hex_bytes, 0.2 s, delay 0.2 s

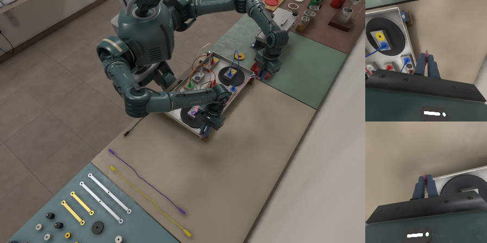R 88 829 441, -23 93 -28, -77 0 64, 9. L 363 760 702, -1 100 0, 52 0 -86, 9. Base. Camera 924, 0 86 52, 100 0 0

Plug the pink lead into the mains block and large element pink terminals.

79D90B7858016387FCFFF66F8207B583E6DF931FF9800800800
